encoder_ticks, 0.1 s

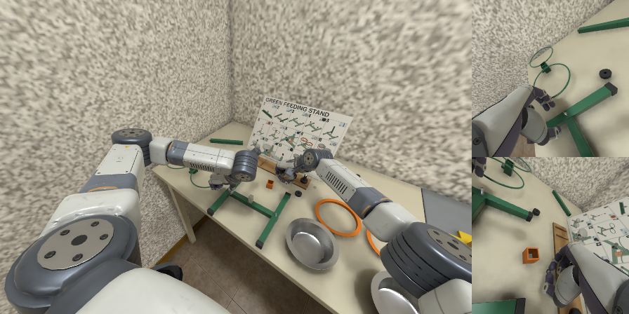R joints 75 -10 -84 39 87 -49 -23, 641 182 871, 0 0 -100, 40 92 0, 0, tips 18 35 106, 19 56 108, 7 43 70, -10 41 62, -21 40 56. L joints 74 60 -88 123 57 -116 152, 435 338 905, 6 0 -100, 2 -100 0, 38, tips 15 -20 124, 24 -73 125, 7 -74 125, -10 -40 66, -22 -39 59. Torso joints 690. Base. Head 36 39. Camera 119 51 1413, 62 46 -63, 59 -80 0
2898,1937,1095,2497,3040,1491,1790,0,18,35,106,19,56,108,7,43,70,-10,41,62,-21,40,56,2887,2728,1042,3442,2696,733,3782,38,15,-20,124,24,-73,125,7,-74,125,-10,-40,66,-22,-39,59,690,0,0,2048,2462,2493

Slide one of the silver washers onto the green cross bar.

2901,1939,1096,2500,3040,1489,1791,0,18,36,106,20,54,107,7,43,71,-10,40,63,-21,40,56,2887,2728,1042,3442,2695,733,3782,38,15,-20,124,24,-73,125,6,-74,125,-10,-40,66,-21,-39,59,690,0,0,2048,2461,2495
